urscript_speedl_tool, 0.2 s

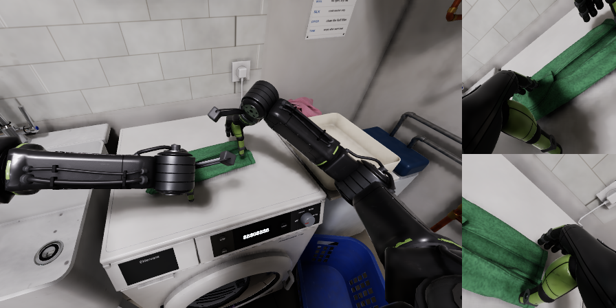R 14 403 504, 0 100 1, -35 -1 94, 85, tips 15 -3 124, 21 97 126, 4 97 125, -13 97 122, -27 96 107. L -124 416 360, -5 98 17, 34 18 -92, 96, tips 17 12 123, 21 -104 125, 4 -106 125, -13 -107 122, -29 -105 102. Base. Head -18 42. Camera 1317, 0 67 74, 100 0 0

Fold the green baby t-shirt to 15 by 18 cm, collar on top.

speedl(in_tool([-0.008, 0.020, -0.009, -0.02, 0.00, -0.23]), a=5) # right
rq_move(51) # right
set_thumb([0.000, 0.023, 0.001]) # right
set_index([0.000, -0.014, 0.000]) # right
set_middle([0.000, -0.005, 0.000]) # right
set_ring([0.000, -0.008, 0.000]) # right
set_little([-0.004, -0.005, 0.002]) # right
speedl(in_tool([0.015, -0.002, -0.021, 0.01, -0.01, 0.20]), a=5) # left
rq_move(0) # left
set_thumb([-0.003, -0.006, 0.000]) # left
set_index([0.000, 0.012, 0.000]) # left
set_middle([0.000, 0.007, -0.001]) # left
set_ring([0.000, 0.011, 0.000]) # left
set_little([-0.001, 0.005, 0.000]) # left
set_base([0.000, 0.000, 0.00])
set_head([0.00, 0.00])
